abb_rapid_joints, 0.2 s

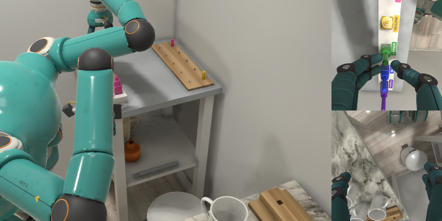R joints 123 75 -37 127 130 -115 4, 331 -184 191, 0 0 -100, 0 100 0, 126, tips 0 -75 146, 12 74 147, -12 74 147. L joints 143 15 74 135 -126 -98 -102, 245 419 141, 0 0 -100, -91 -41 0, 15, tips 0 16 145, 12 -16 147, -12 -16 146. Torso joints 311. Base. Camera 467 -889 847, 1 80 -60, 100 0 2
T_ROB_R: MoveAbsJ [123.3,74.6,-37.2,127.2,130.1,-114.9,4.2], vmax, fine, tool0;
T_ROB_R: g_MoveTo 126.1;
T_ROB_R: Set_thumb [0.0,-74.9,145.6];
T_ROB_R: Set_index [11.5,73.6,146.7];
T_ROB_R: Set_middle [-11.5,73.6,146.7];
T_ROB_L: MoveAbsJ [142.9,14.7,73.8,134.7,-125.7,-98.2,-101.6], vmax, fine, tool0;
T_ROB_L: g_MoveTo 14.5;
T_ROB_L: Set_thumb [0.0,16.0,145.3];
T_ROB_L: Set_index [11.5,-15.6,146.7];
T_ROB_L: Set_middle [-11.5,-15.6,146.2];
Set_torso [311.4];
Set_base [0.0,0.0,0.0];

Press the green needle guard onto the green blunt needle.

T_ROB_L: MoveAbsJ [143.4,14.8,73.3,132.4,-126.2,-99.5,-100.0], vmax, fine, tool0;
T_ROB_L: g_MoveTo 14.6;
T_ROB_L: Set_thumb [0.0,16.2,146.2];
T_ROB_L: Set_index [11.5,-15.6,146.8];
T_ROB_L: Set_middle [-11.5,-15.4,146.3];
Set_base [0.0,-0.1,0.0];
